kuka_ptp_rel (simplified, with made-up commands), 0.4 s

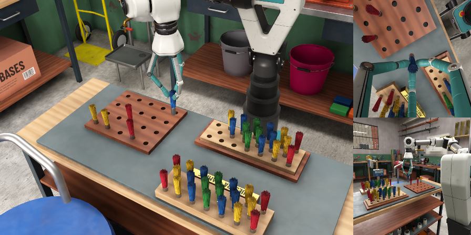R joints 128 37 -115 91 -65 86 111, 547 -128 1027, 0 1 -100, -44 90 1, 13, tips 0 -12 198, 12 8 199, -12 7 199. Torso joints 280. Base. Camera 1303 336 1659, -66 -40 -63, -47 88 -6

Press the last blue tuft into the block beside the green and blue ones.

PTP_REL {A1 -1.68, A2 -11.09, A3 1.56, A4 -3.77, A5 2.56, A6 -2.81, A7 6.60}
GRIP(13.2)
SET_index({index_x -0.2, index_y -1.4, index_z -1.3})
SET_middle({middle_x 1.1, middle_y 0.8, middle_z -1.1})
